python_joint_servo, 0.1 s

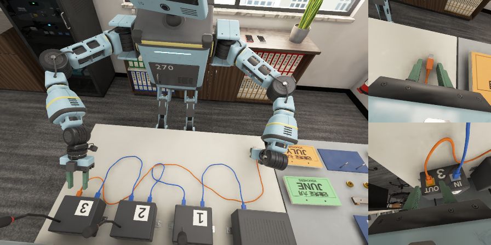R joints 117 43 -121 81 -128 33 -112, 697 -323 80, 67 1 -74, -1 100 0, 49. L joints 101 50 -107 62 -78 102 -171, 421 465 17, -65 3 -76, 4 100 1, 36. Torso joints 429. Base. Camera 910 99 789, -64 -2 -77, -8 100 3
right.servo_j([2.036, 0.748, -2.110, 1.413, -2.239, 0.581, -1.960])
right.gripper.move(0.049)
left.servo_j([1.758, 0.872, -1.870, 1.089, -1.368, 1.774, -2.979])
left.gripper.move(0.036)
torso.move(0.429)
base.move(0.000, 0.000, 0.000)

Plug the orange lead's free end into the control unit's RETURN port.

right.servo_j([2.115, 0.865, -2.100, 1.631, -2.288, 0.688, -1.917])
right.gripper.move(0.063)
left.servo_j([1.756, 0.874, -1.869, 1.094, -1.368, 1.771, -2.976])
left.gripper.move(0.000)
